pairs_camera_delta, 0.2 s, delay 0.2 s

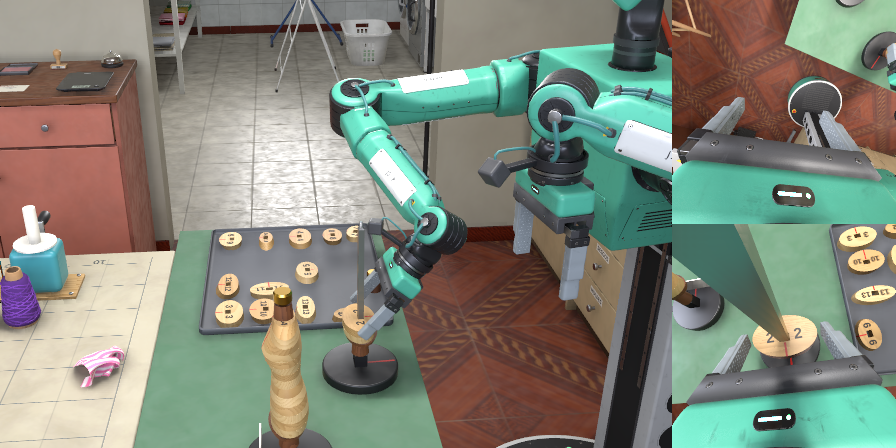R 46 161 1428, -64 72 28, -11 -44 89, 102. L 260 52 1003, 1 90 44, -26 -42 87, 110. Base. Camera 1714, -1 -90 -44

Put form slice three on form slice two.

R: position x=+36 y=-55 z=+26 rotation rx=-0.2 ry=+0.1 rz=+0.0 grip=-11 | L: position x=+0 y=+0 z=+0 rotation rx=-0.1 ry=+0.0 rz=+0.0 | base forward=+0 left=+0 turn_left=+0.0
